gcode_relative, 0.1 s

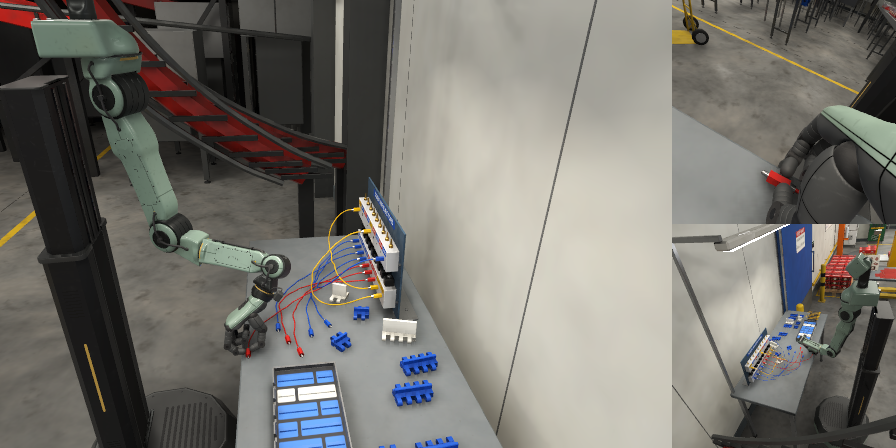R 357 -293 0, 9 -29 -95, -100 -3 -9, 2, tips 22 39 128, 25 68 130, 8 52 85, -14 48 76. Base. Camera 387 -1327 885, 19 88 -43, 98 -21 1

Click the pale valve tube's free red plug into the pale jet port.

G91 G1 X0.0 Y0.0 Z0.0 A0.0 B0.0 C0.0 S4.4
M100 (thumb) 0.0 -1.4 0.0
